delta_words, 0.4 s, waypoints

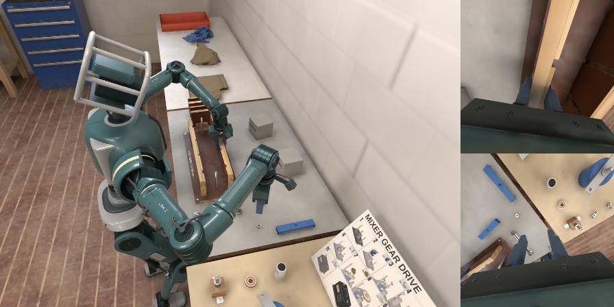R 104 772 597, 1 100 0, -20 0 -98, 42. L -40 965 1099, 0 100 1, -98 1 -21, 24. Base. Camera 1065, 0 68 74, 100 -1 0

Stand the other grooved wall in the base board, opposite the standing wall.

R right 0 tipaway 0 L down 3 close 24 B500500500
